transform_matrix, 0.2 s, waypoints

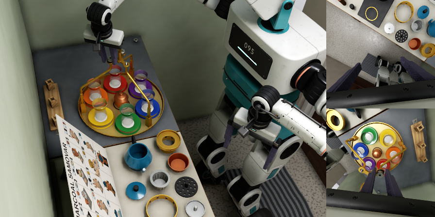R 495 -330 273, -18 -17 -97, 70 -72 0, 28. L 300 240 259, 0 0 -100, 43 -90 0, 128. Base. Camera 957 722 1352, -36 -53 -76, -86 51 5
right matrix: 0.694 0.698 -0.176 0.495 0.678 -0.716 -0.167 -0.330 -0.242 -0.004 -0.970 0.273; gripper: 0.028
left matrix: 0.901 0.433 0.000 0.300 0.433 -0.901 0.002 0.240 0.001 -0.001 -1.000 0.259; gripper: 0.128
base: 0.000 0.000 0.000

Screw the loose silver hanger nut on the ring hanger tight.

right matrix: 0.920 0.317 -0.231 0.497 0.308 -0.948 -0.074 -0.333 -0.242 -0.003 -0.970 0.273; gripper: 0.000
left matrix: 0.901 0.433 0.000 0.300 0.433 -0.901 0.002 0.239 0.001 -0.001 -1.000 0.259
